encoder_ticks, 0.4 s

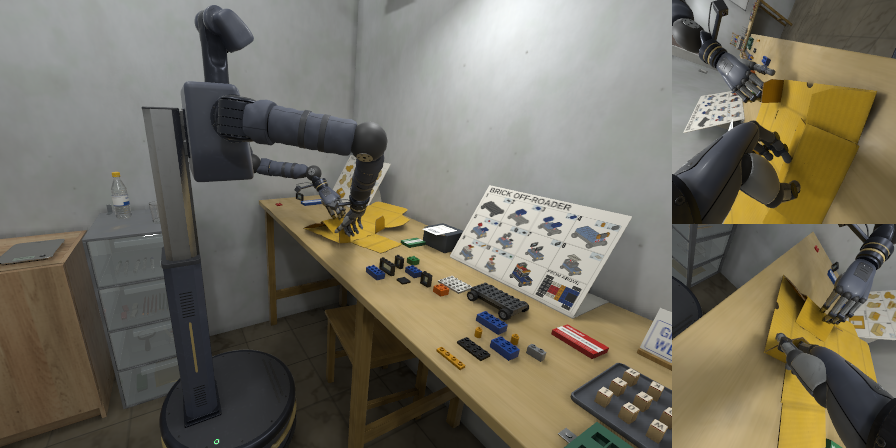R joints 83 38 -121 98 79 -26 -26, 490 -123 43, 20 -17 -96, 7 98 -16, 0, tips 64 96 80, 23 81 105, 5 85 112, -13 79 106, -32 69 91. L joints 35 41 -54 95 72 -49 -68, 526 131 55, 41 -1 -91, 7 100 2, 34, tips 15 -17 124, 21 -54 120, 4 -77 125, -12 -78 122, -27 -80 109. Torso joints 850. Base. Camera -94 -1081 477, 44 84 -32, 89 -45 3
2991,2481,669,3162,2944,1751,1747,0,64,96,80,23,81,105,5,85,112,-13,79,106,-32,69,91,2449,2518,1431,3131,2865,1489,1270,34,15,-17,124,21,-54,120,4,-77,125,-12,-78,122,-27,-80,109,850,0,0,2048

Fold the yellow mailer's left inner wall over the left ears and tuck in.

2990,2479,670,3152,2965,1752,1727,0,64,96,79,23,81,105,5,85,112,-14,78,105,-32,69,91,2446,2507,1421,3106,2858,1490,1261,57,15,-16,124,24,-101,124,4,-77,125,-12,-77,122,-27,-80,109,849,0,0,2048
